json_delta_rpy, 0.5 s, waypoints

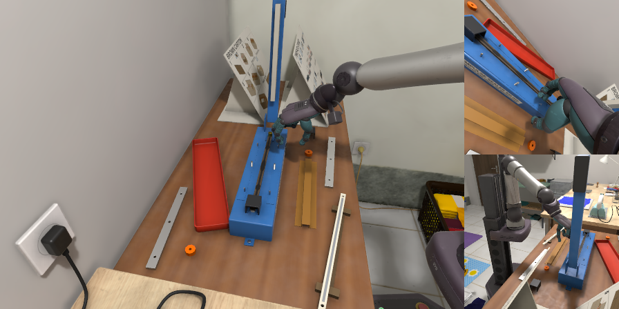R 447 -345 123, -2 -20 -98, 97 -23 3, 44, tips 15 17 124, 23 76 125, 7 76 125, -10 41 66, -21 39 59. Base. Camera 607 360 596, 1 -81 -59, -100 1 -4

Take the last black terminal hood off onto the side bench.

{"arm": {"position": {"x": 109.2, "y": 180.3, "z": -0.4}, "rotation": {"roll": 10.7, "pitch": -2.8, "yaw": -0.4}, "thumb": {"thumb_x": 0.0, "thumb_y": 0.1, "thumb_z": 0.0}, "index": {"index_x": -0.1, "index_y": 0.6, "index_z": 0.0}, "middle": {"middle_x": 0.0, "middle_y": -0.1, "middle_z": 0.0}, "ring": {"ring_x": -0.1, "ring_y": 0.1, "ring_z": -0.1}, "little": {"little_x": 0.0, "little_y": 0.0, "little_z": -0.3}}, "base": {"forward": -0.1, "left": 0.2, "turn_left": 0.0}}
